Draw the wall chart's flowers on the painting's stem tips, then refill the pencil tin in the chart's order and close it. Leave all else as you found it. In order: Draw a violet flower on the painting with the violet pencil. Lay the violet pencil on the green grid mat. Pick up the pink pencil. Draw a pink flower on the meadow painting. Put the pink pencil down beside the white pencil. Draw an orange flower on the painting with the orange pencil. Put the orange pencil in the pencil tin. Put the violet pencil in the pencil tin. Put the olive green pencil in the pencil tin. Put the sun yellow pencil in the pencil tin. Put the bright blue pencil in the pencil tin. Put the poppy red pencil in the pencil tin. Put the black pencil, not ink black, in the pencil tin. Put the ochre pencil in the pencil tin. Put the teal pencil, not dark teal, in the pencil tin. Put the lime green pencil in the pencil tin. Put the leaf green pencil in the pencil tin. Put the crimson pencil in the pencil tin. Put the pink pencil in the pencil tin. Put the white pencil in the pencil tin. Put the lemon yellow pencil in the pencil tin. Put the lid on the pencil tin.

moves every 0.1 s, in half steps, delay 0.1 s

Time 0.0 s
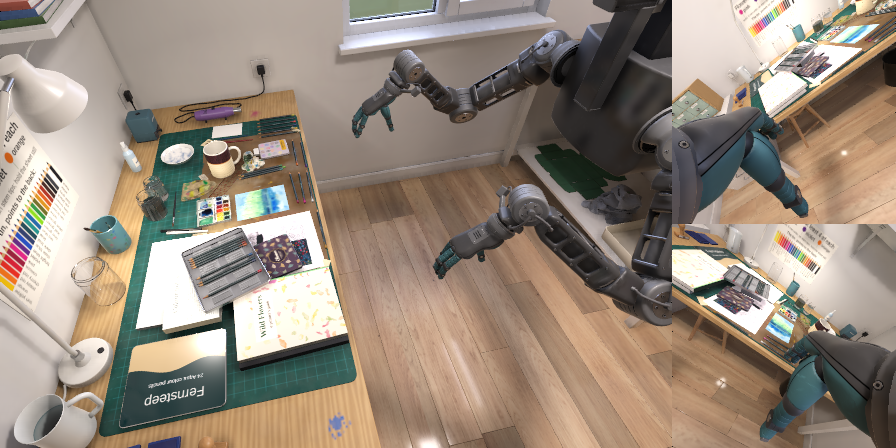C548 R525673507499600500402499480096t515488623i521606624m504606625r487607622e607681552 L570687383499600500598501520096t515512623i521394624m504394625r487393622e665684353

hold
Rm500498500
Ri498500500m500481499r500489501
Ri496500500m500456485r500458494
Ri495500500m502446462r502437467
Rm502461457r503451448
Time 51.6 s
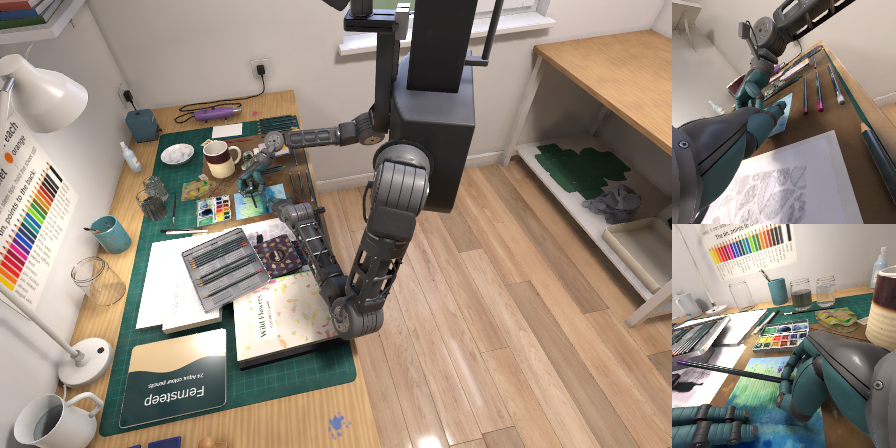C548 R415724484509571430401500488000t516536606i520552608m506545563r490543556e524692539 L446732465485597521555526421020t555396575i524367608m505354610r485365607e505697353

R506502501
R503502504
R500502502
hold
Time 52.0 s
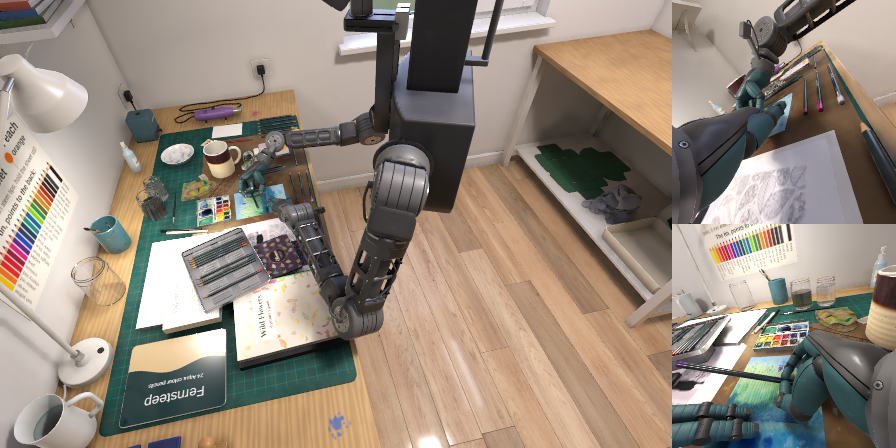C548 R415724485509571430401500488000t516536606i520552608m506545563r490543556e524692539 L446732465485597521555526421020t555396575i524367608m505354609r485365607e505697353

R500502498
R504502497
hold
R506498499
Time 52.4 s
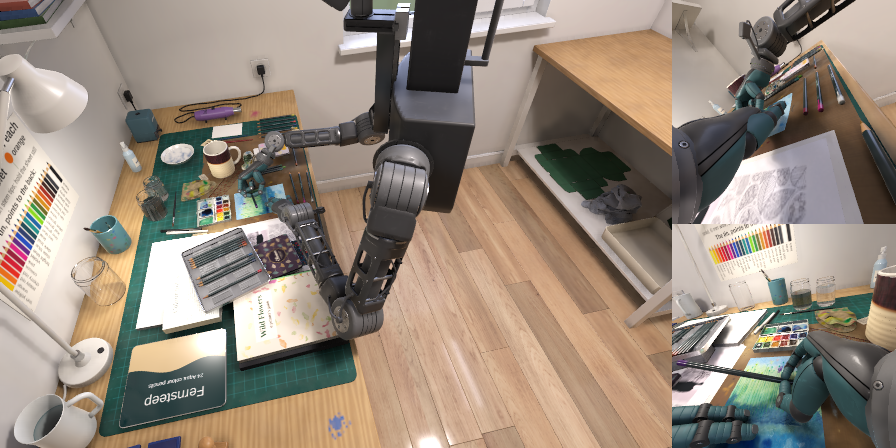C548 R415724485509571430401500488000t516536606i520552608m506545563r490543556e524692539 L446732465485597521555526421020t555396575i524367608m505354609r485365607e505697353

R504496499
R504492499
R502488500
hold
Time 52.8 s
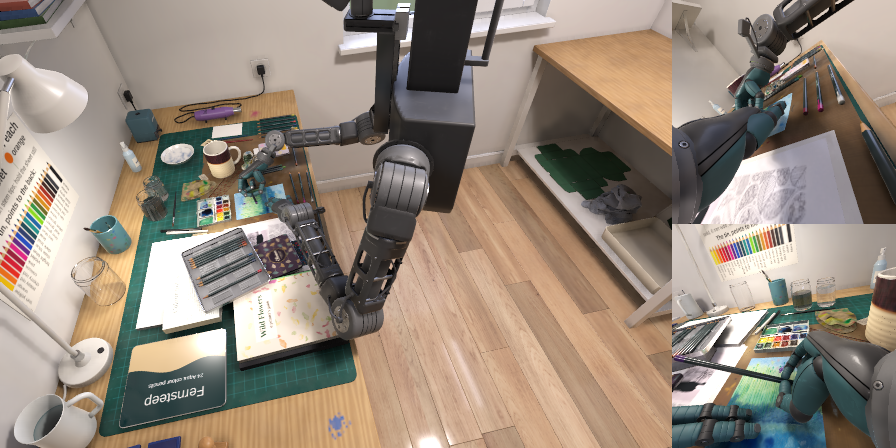C548 R415722485509571430401500488000t516536606i520552608m506545563r490543556e524692539 L446732465485597521555526421020t555396575i524367608m505354609r484365607e505697353

hold
hold
R504502485
R506504471
R505506467500498498500
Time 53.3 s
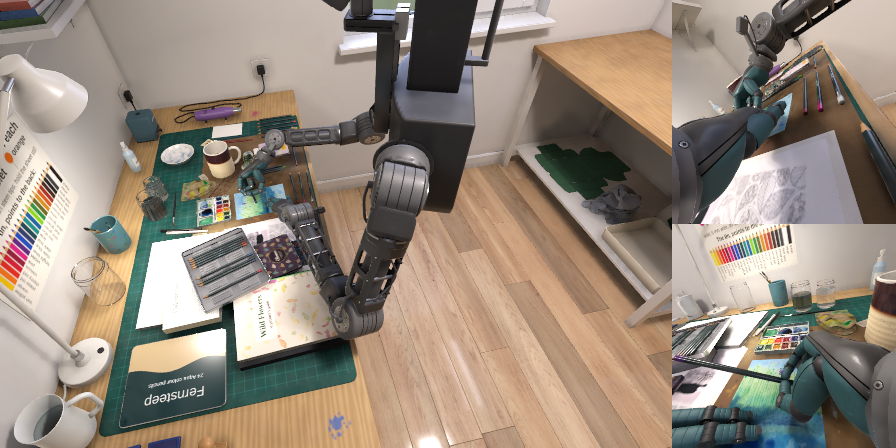C548 R415722483509571430401500488000t516536606i520552608m506545563r490543556e524693538 L446732465485597521555526421020t555396575i524367608m504354610r484365607e505697353

R504506473
R503504483 L505522495
R503508493
R502508500
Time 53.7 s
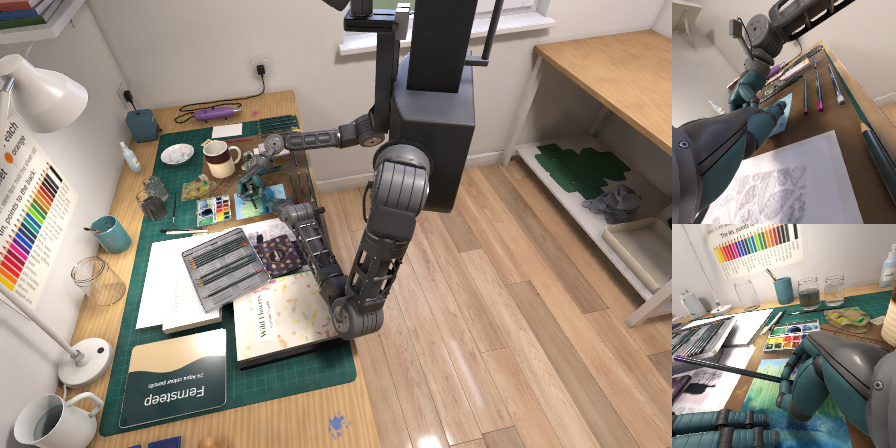C548 R416723478510570430401501487000t516536606i520552608m506545563r490543556e524693537 L446732465485597521555526421020t555396575i524367608m505354609r485365607e505697353

hold
R502504500
hold
hold
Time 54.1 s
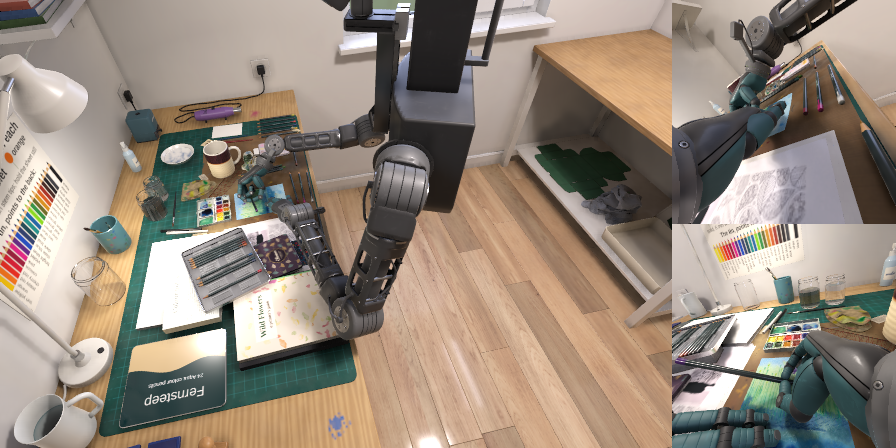C548 R416724478510570430401501487000t516536606i520552608m506545563r490543556e523693536 L446732465485596521555526421020t555396575i524367608m505354609r484365607e505697353

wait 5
R504502499
hold
R506502501500500500500
R503502504
R501502504
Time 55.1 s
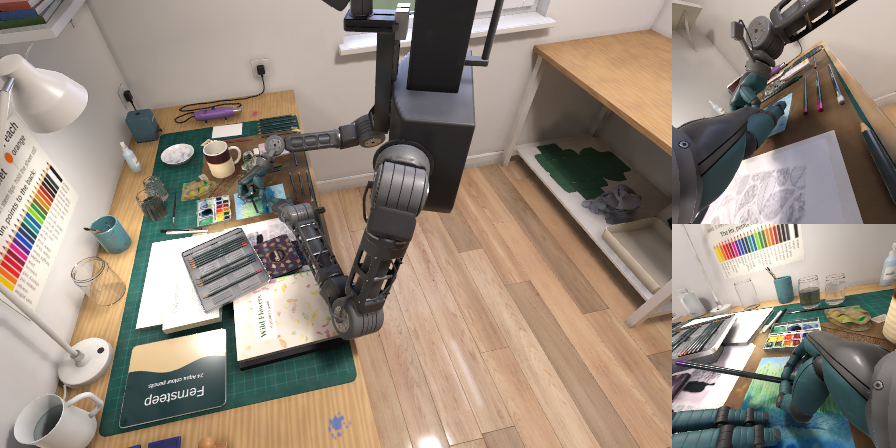C548 R416724478510571430401500487000t516536606i520552608m506545563r490543556e524693537 L446732465485596521555526421020t555396575i524367608m505354609r485365607e505697353

R498500500
R499500496
R501502494
R505502495
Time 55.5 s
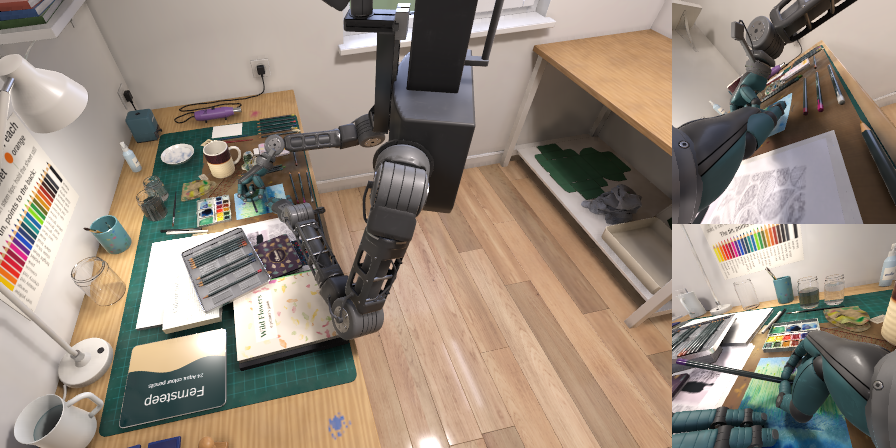C548 R415724478510571430401500487000t516536606i520552608m506545563r490543556e523693536 L446732465485596521555526421020t555396575i524367608m505354609r484365607e505697353

R508502499
R507502503
R503502506
R499502504
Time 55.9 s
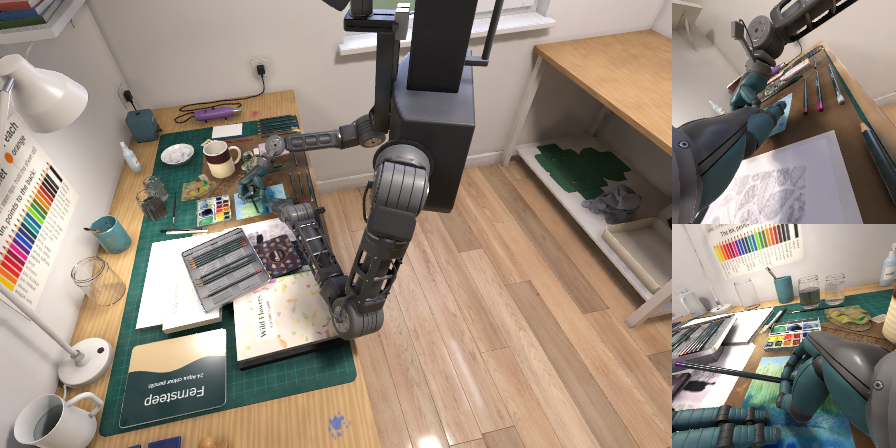C548 R416724479510571430401500487000t516536606i520552608m506545563r490543556e524693537 L446732465485596521555526421020t555396575i524367608m505354609r485365607e505697353

R496502501
R497500494
R501500492
R507502493
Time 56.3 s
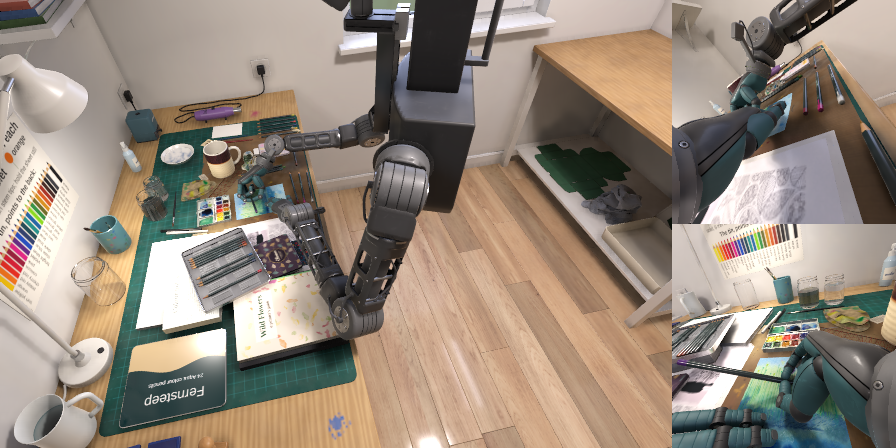C548 R415724478510571430401500487000t516536606i520552608m506545563r490543556e523693536 L446732465485596521555526421020t555396575i524367608m505354610r484365607e505697353

R510502498
R509502505
R501502508
R497502507
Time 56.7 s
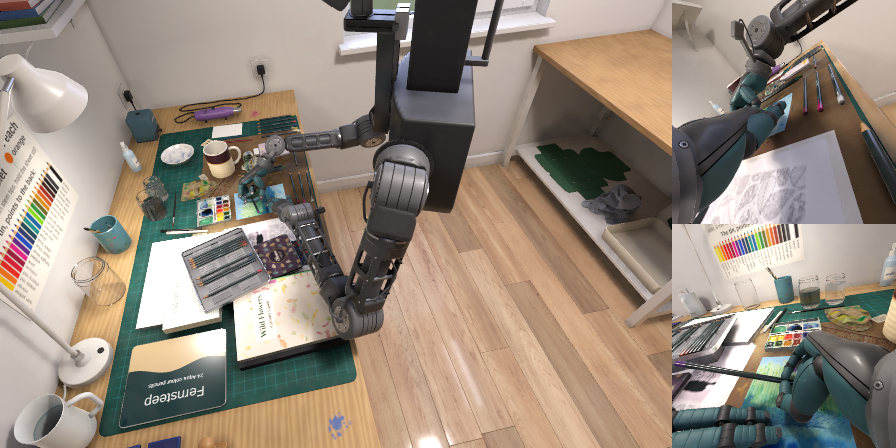C548 R416724479510571430401500487000t516536606i520552608m506545563r490543556e524693537 L446732465485596521555526421020t555396575i524367608m505354609r484365607e505697353

R494500499
R497502494
R503502491
R509502493
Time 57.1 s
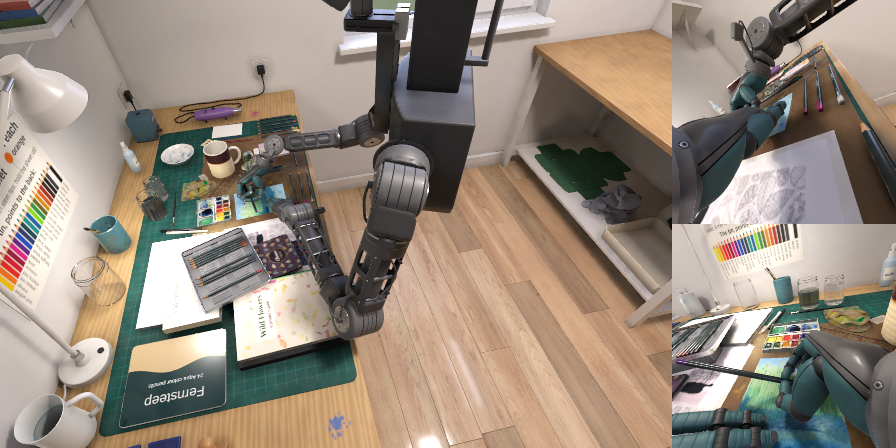C548 R415724479510571430401500487000t516536606i520552608m506545563r490543556e523693536 L446732465485596521555526421020t555396575i524367608m505354609r485365607e505697353

R510502498
R509502505
R501500508
R497502507
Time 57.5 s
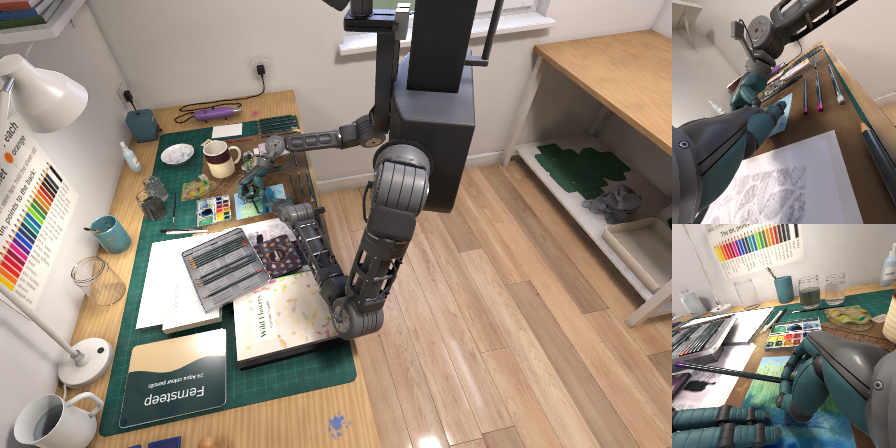C548 R416724479510571430401500487000t516536606i520552608m506545563r490543556e524693537 L446732465485596521555526421020t555396575i524367608m504354609r484365607e505697353

R494502501
R495502493
R502500490
R509500493
